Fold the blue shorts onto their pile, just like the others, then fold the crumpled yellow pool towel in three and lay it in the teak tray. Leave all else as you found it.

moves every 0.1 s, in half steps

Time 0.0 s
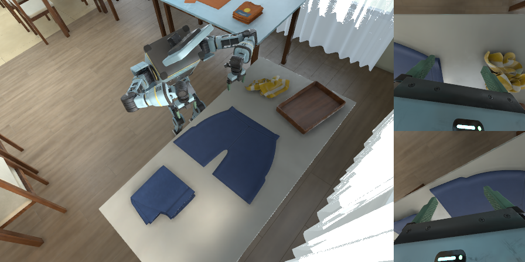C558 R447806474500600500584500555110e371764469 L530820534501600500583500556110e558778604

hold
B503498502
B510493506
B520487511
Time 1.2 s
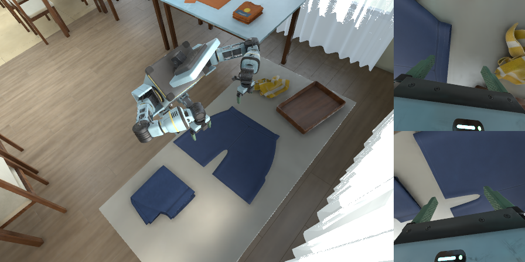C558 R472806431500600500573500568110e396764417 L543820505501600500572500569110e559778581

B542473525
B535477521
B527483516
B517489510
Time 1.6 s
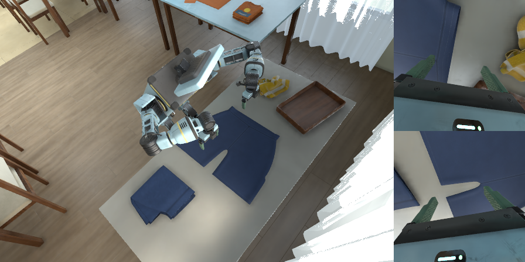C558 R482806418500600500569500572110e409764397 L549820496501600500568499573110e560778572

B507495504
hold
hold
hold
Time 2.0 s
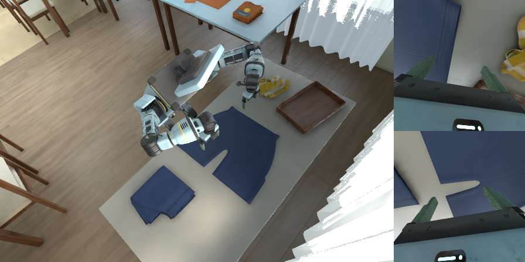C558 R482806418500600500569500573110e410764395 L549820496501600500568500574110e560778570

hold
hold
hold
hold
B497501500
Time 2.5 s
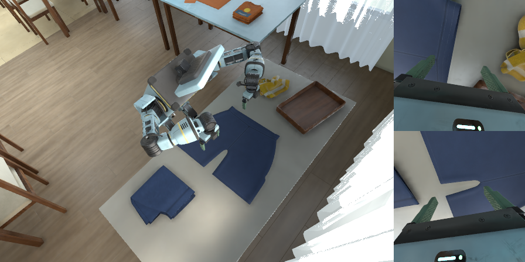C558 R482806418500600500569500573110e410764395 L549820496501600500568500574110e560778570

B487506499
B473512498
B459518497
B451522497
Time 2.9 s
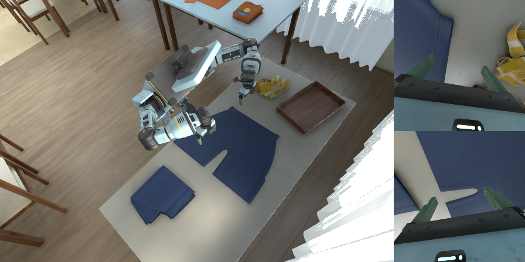C558 R476806430500600500569500572110e405764406 L543820508501600500568499573110e556778580

B450523497
B456520497
B466515497
B481508498
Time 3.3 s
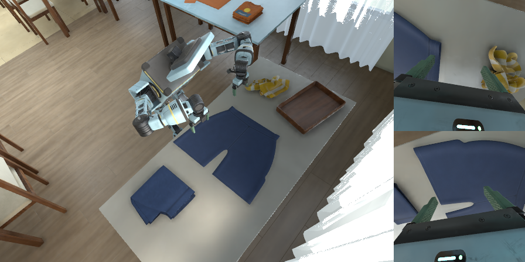C558 R468806448500600500570500572110e396764425 L536820525501600500569500573110e549778598

hold
hold
hold
hold
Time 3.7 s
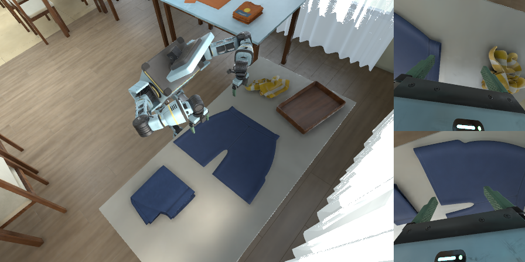C558 R468806447500600500570500571110e395764426 L536820524501600500569500573110e548778599

hold
hold
hold
R494506500500506500500 L499504496500494500500
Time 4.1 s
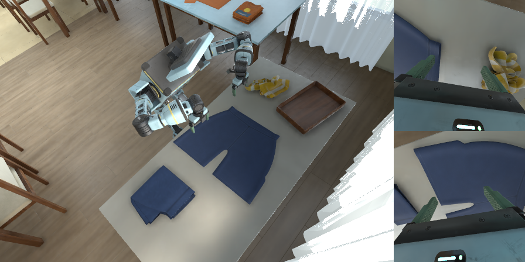C558 R468806447500600500570500571110e395764426 L536820525501600500568500573110e548778599

R488510501500512500495 L494506495500488500495
R483514499500516500500 L494508493500482500500
R481516499500520500495 L493510492500480500496
R479518500500522500500 L491512490500478500500
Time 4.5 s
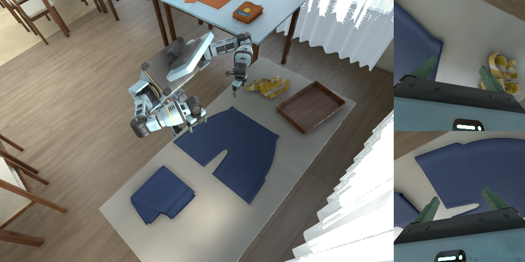C558 R464809448500600500579500561100e392765425 L534822523501600500558500581101e548778598

R477520500500524500496 L491512490500476500495
R473522500500528500500 L490514488500472500500
R471524500500530500495 L490516488500470500495
R471526500500530500500 L488516487500470500500
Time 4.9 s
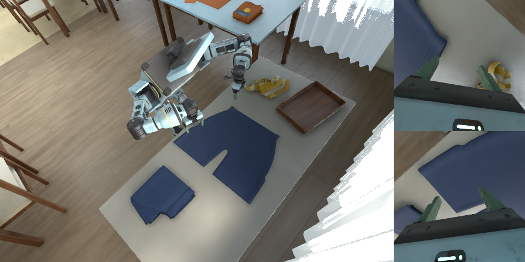C558 R458814448500600500590500543091e386767424 L532825521501600500540500592091e549779595

R469526501500532500494e468502497 L488516487500468500494
R466528499500534500500 L488518487500466500500
R466528499500534500494 L487518485500464500495e500498485
R466530499500536500500 L487518485500464500500e500498485
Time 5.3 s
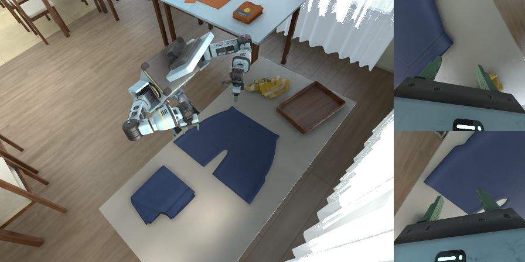C558 R452820448500600499597500523079e379769423 L530829518501600500518500598080e549779592

R465528500502536499495 L487518485500464500494e499498484
R465528500502536499500 L487518485500464500500
R465530500501536502494 L487518485500464500494
R465530500500536500500 L487518485500464500500
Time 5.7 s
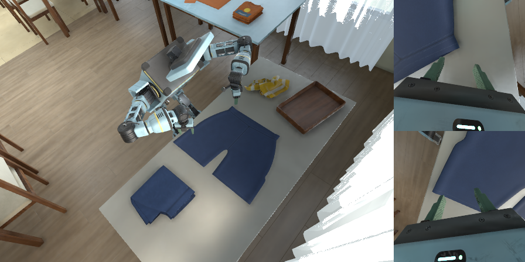C558 R443827448500600500600500492068e372772423 L527833514501600500488500599068e549779588

R466530499500536500495 L487520485500464500495
R466528499500534500500 L487518485500464500500
R466528499500534500495 L487518485498466501495
R468528499500532500500 L490516486498466501500
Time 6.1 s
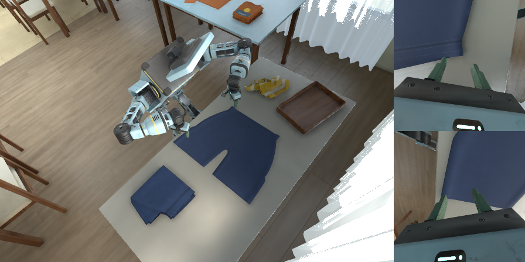C558 R436833448501600500594499466058e364776423 L524837511500600500462500593058e548781584

R469526501501532502495e470508505 L490516488500468500495e499496484
R471524500500530500500 L490516488501470502500
R473522500500528500497 L490514488500472500497
R475522499500526500500 L490514488500474500500
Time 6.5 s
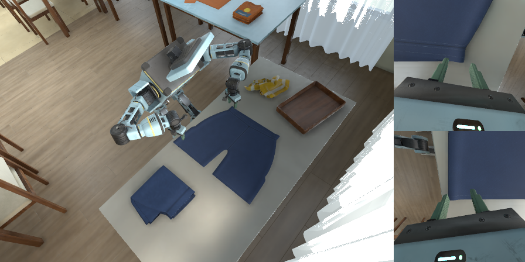C558 R431838448500600500586500449050e358779423 L522840509500600500444500583050e548781581

R477520500500524500497 L490512488500476500497
R480518502500522500500 L491512492500478500500
R481514499500518500500 L492510494500482500500
R485512500500514500500 L494508493500484500500
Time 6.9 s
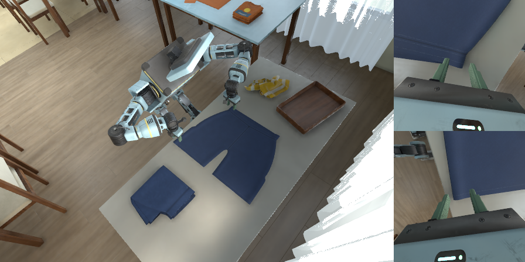C558 R426842448500600500576500435047e353782424 L520842507500600500432500573047e548782578

R489510499500512500500 L496506495500488500500
R494506500 L499504496500494500500
R498502501500502500497 L500502500500498500497
L500500500500500500497
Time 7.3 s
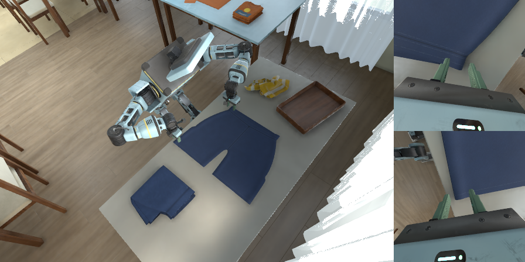C558 R425843448501600500573500431044e351783425 L520843506500600500427500569044e548782577

hold
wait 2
R498504501 L500504500
R498510501 L501508502
R498514501 L501514502
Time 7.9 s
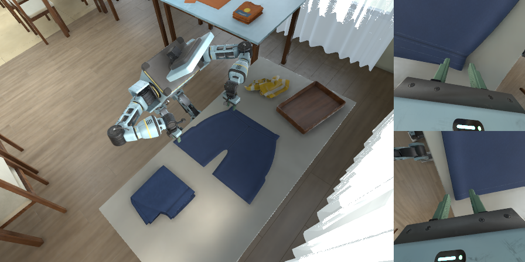C558 R424844448500600500573500431044e351784425 L520844506500600500428500569044e548782577

R498516501 L501518502
R496518501 L501520502
R496520501 L501520502
R496520499 L501518502
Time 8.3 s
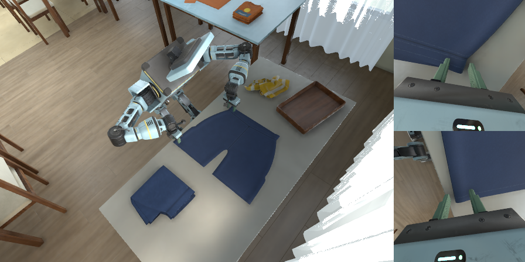C558 R424848448500600500573500431044e351785425 L520848507500600500428500569044e548785577

R498518501 L501516502
R498514501 L501514502
R498510501 L502512501
hold
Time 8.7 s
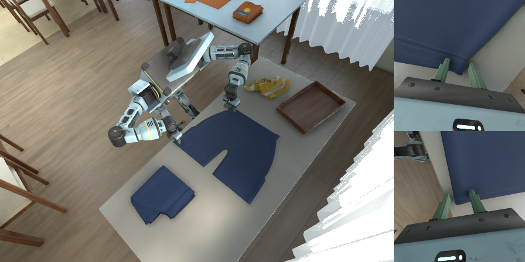C558 R423851448501600499573499431044e350786425 L520850507500600500428501569044e548786578

L501508502
hold
hold
R501506498501500502495 L504508501502500501495
R503506497501500502488 L506506498502500501489
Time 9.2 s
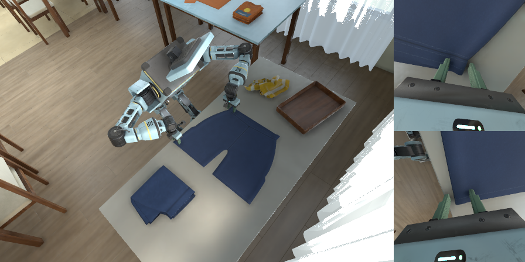C558 R423851448501600499573499431044e350786425 L521850507501600499428501569039e548786578

R505506494 L505506496
R503506495503500503493 L505506496502498501492
R505506494 L507506496e499496496
R505506494501500502493 L507506496501500502494
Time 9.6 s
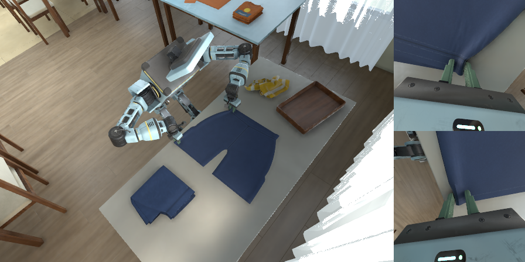C558 R424851447500600500573500431026e351786424 L521850506500600500427500569025e548785577

R507506494 L507508494
R507506494501502502494 L507506494502500499494
R506506492 L507506494502500499500
R504506493500500500493 L507506496500500500493
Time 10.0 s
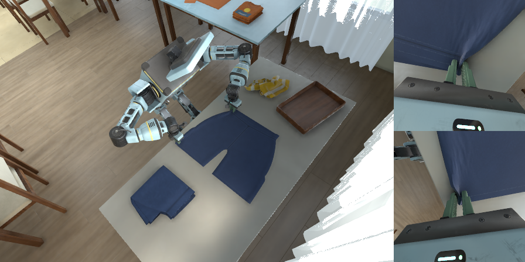C558 R426851446500600500572500431014e353786424 L523850505500600500428500569013e548785576

R506506492500500500493e504496499 L508508493500500500493
R507506494e506492498 L508508493
hold
hold
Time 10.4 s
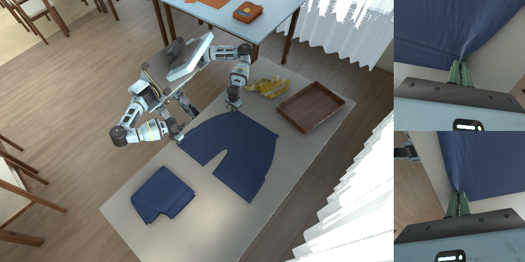C558 R427851445500600500572499431004e354785424 L523850504500600500428500569005e548786576

L504508499500500500490
hold
hold
R504492493 L504502499
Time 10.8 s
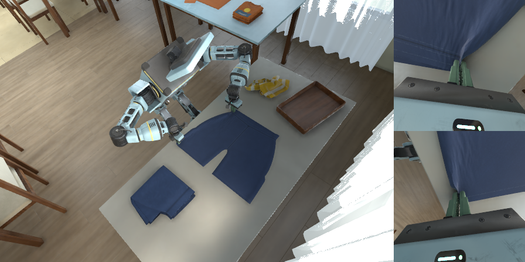C558 R427851445500600499572499431004e354785424 L524850504500600499428501569004e548786576

R509476489 L505494496
R513460488500500500495 L507486496
R514448490 L505480496
R515438487 L505474494
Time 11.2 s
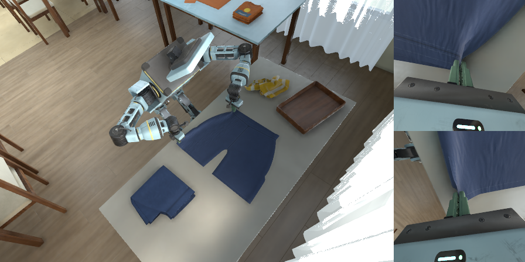C558 R429843443500600500572500431003e355782424 L524848503500600500428500569004e548784576

R516436485 L507472494
R520434482 L506472492
R520432484 L506472492
R522432483 L508470491
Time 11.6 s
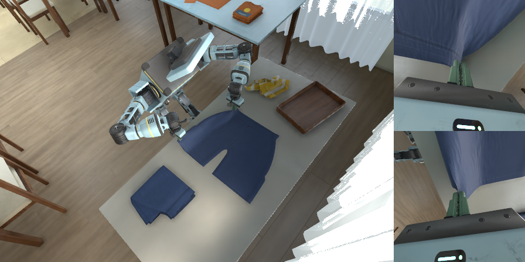C558 R433828439500600500572500431003e358777424 L526842501500600500428500569004e547782575

R524436481 L508470493
R523444479 L508474493
R523450479 L508476491e494480493
R526454476 L507476490e495484489
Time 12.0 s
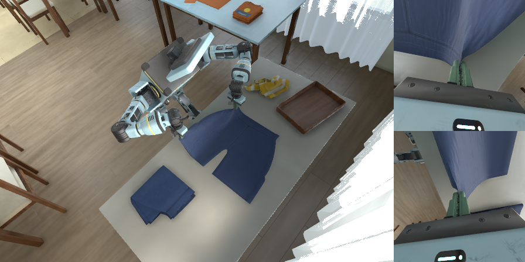C558 R437817436500600500572500431003e363773424 L527836500500600500428500569004e546779574

R530458473e531480499 L509474489e496490493
R537460468498500499500 L513476488e495488491
R542464465 L515482487
R545458460498500499500 L516474485
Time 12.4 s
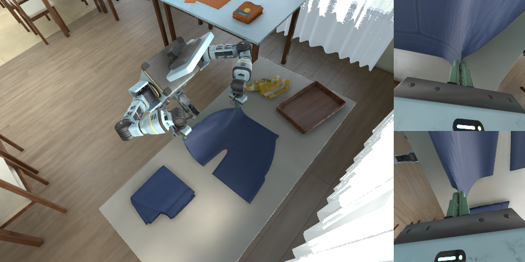C558 R445807428501600499572499431003e370768424 L530831497500600500427500569004e545777572

R545464460497500497500 L516476485
R545466460 L516478485
R545468460497500497500 L514480485
R541472463 L514482485
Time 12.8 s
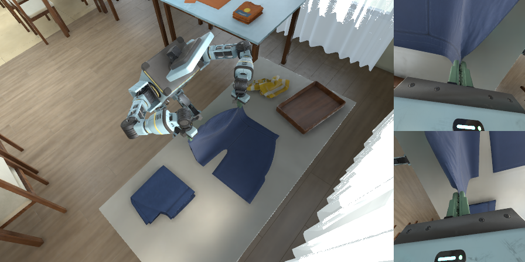C558 R455799419503600498572497431003e380765425 L533826494500600500427500569004e544775570

R534476467498500499500 L513482488
R528480473497500497500 L510486491
R521484479 L508490491
R514490490e512488507
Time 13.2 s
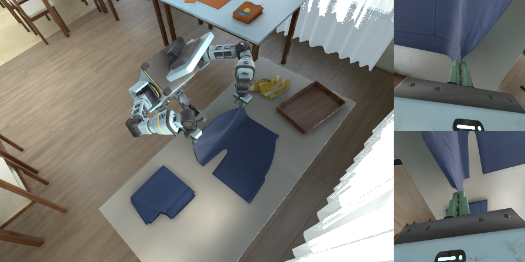C558 R461795413504600497572495431003e387763426 L536823491500600500428500569004e543774568

R505496496498500501500 L502498499
hold
R498500501
hold
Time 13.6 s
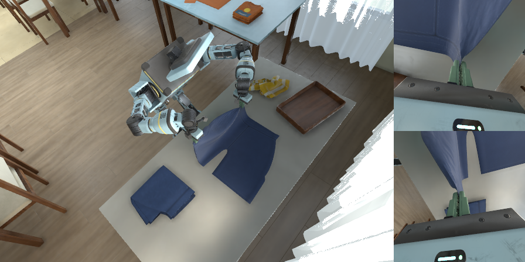C558 R462794413504600496572495431003e387762426 L536822491500600500427500569004e543774568

hold
hold
hold
hold
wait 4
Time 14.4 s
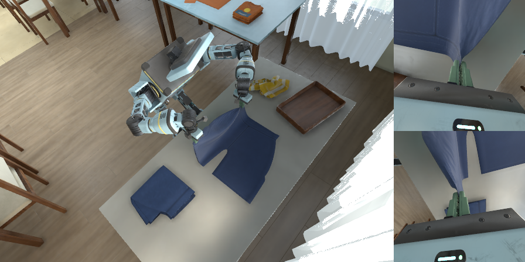C558 R462794413504600496572495431003e387762426 L536822491500600500427500569004e543774567

B504500500
B514500500
B528500500
L505504496502500501500 B542500500
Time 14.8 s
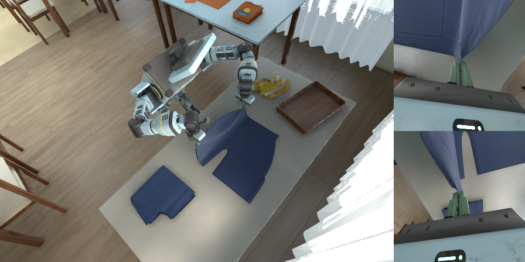C558 R465794410504600496572494431003e391762422 L539822488501600499427501569004e547774564

B553500500
B558501500
B560501500
B556501500
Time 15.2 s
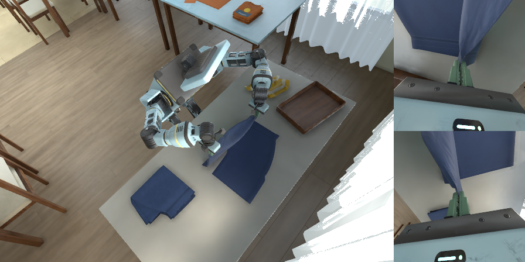C558 R486794390504600496572495431003e409762406 L560823469500600500427500569004e565774547

B549500500
L498498501 B538500500
B525500500
hold
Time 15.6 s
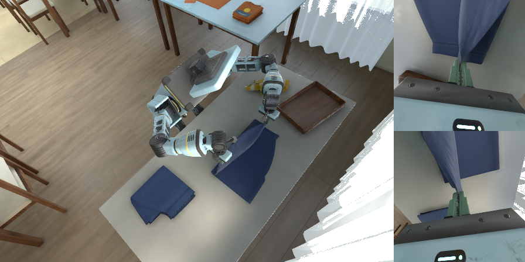C558 R496795380503600496572495431003e421762394 L571823458500600501427499569004e577774535

hold
hold
hold
hold
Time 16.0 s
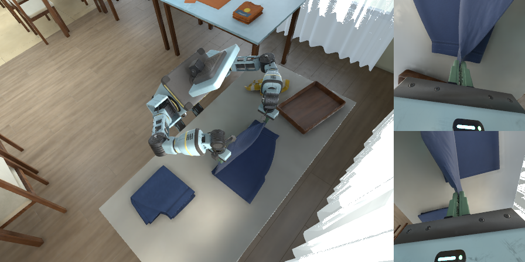C558 R496794381504600496572494431003e421762394 L570822459500600500427500569004e577774535

hold
hold
hold
hold
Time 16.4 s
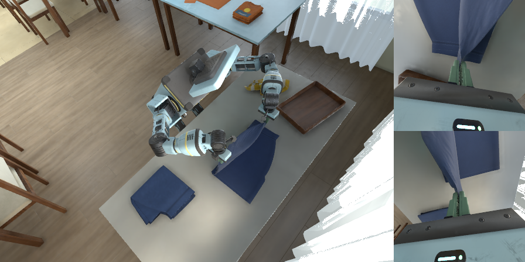C558 R496794381504600496572495431003e421762394 L570822459500600500427500569004e577774535

hold
hold
R508506491 L503504497502500501500
R520516482498500499500 L507508494503500503500
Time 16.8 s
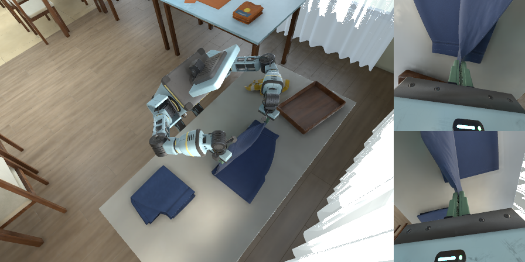C558 R497795379504600496572494431003e422762394 L570823458499600501427499569004e577774534

R528524473497500497500 L510512491504500505500
R532524468496500495500 L512514490506500507500
R537528462494500495500 L514514490506500507500
R541532461494500495500 L515516487506500507500
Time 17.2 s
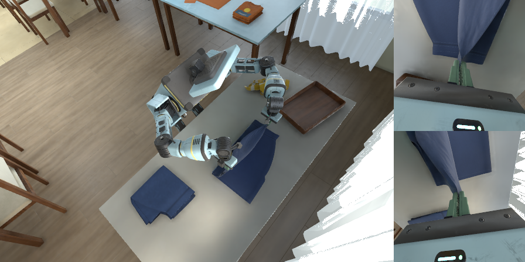C558 R503800373506600494572491431003e427765393 L573825456495600505427493569004e576776530

R542534459494500493500 L517518487507500508500
R542536459494498493500 L518520489507500508500
R540538459496498495500 L515518487506500507500
R539538462496500495500 L514520490508500506500
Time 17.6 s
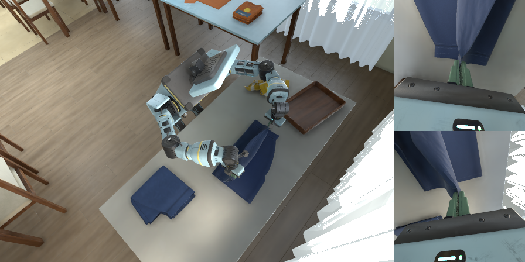C558 R513809363510599490572486432003e435769394 L577830453489599510428485568004e575780525

R534538467494500495500 L512520490509502508500
R529538471494500495500 L512520490507500508500
R526542474 L510520491506500507500
R523544479497500497500 L508520493506500505500
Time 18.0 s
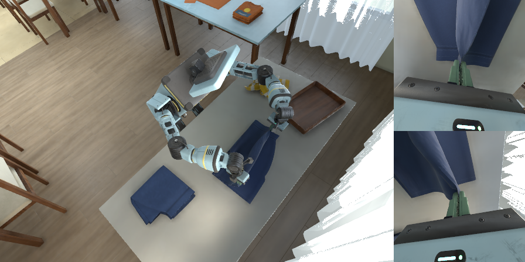C558 R519818357513598488571482432003e442774394 L579834451484597515429478567004e572783519

R521550479497500497500 L508522493506500507500
R519554480497500497500 L508522493506500507500
R519558480 L507524494508500506500
R520558482498500499500 L507526494508500506500
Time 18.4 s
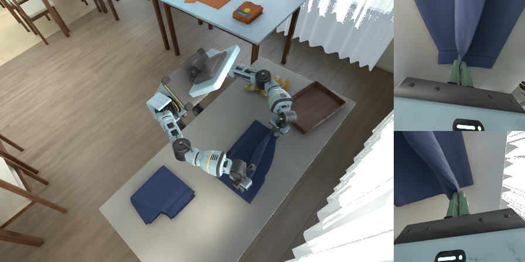C558 R523830353514598486571480433003e446780395 L581839450479596520431471566004e569787513

R518558484497500497500 L507524494506500507500
R516556485 L507522496506500507500
R513550486 L505520496506500505500
R513544488498500499500 L505518496506502505500
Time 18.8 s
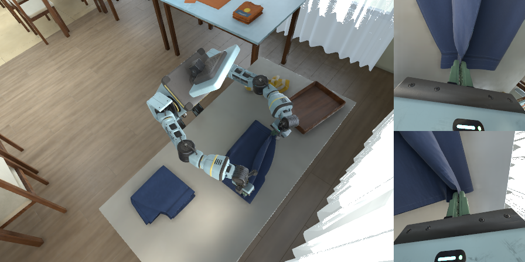C558 R526840350515598485571479433003e451787396 L582843449475594524432466564004e564791506

R509536489 L503516497
R508528491 L501512498503500503500
R505516496499500498500
hold
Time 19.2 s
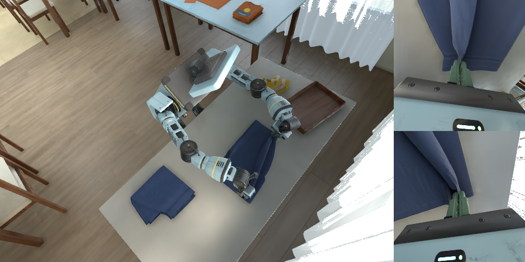C558 R528846348516597484571477433003e454791397 L582846448473593526433463564004e560793502

hold
hold
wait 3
R499500498500500500510 L500500500500500500510
R501500496498500499508 L502500499498500499507
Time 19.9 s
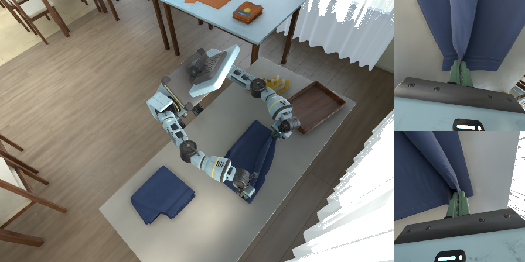C558 R528846348517597484571477433009e453791397 L582846448473593526433463564004e560793502

R505498494497500497519 L505500496497500497523
R508496493494500493500 L508500493494500495500
R512496490493500492527 L507500490494500493529
R512498490493500492500e495492497 L510500491493500492500
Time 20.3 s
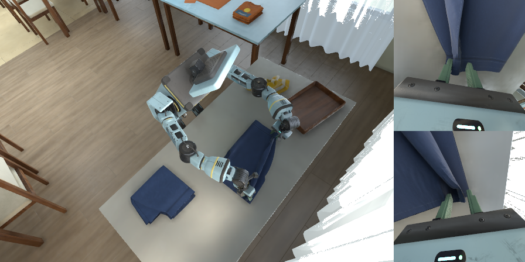C558 R529846347520596481570473434034e452791396 L584846447476594523432467565032e562793503

R514496490493500492507 L511500488491500492508
R515492487491500490500 L515498487489500491500
R516492485488500489505 L518494482488500489506
R518490482488500489500 L519490480488500487500
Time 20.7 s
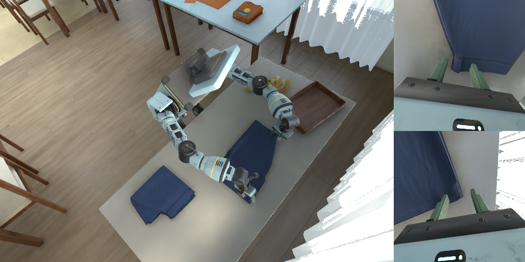C558 R533844344527593474567463436052e451789396 L587845444483597515430477567053e563791505

R518486482488500489503 L519488480487500485500
R517484487491500490500 L516488483487500485500
R512482492493500492500 L511484486487498485500
R504478499498504494500 L504480493488496487500
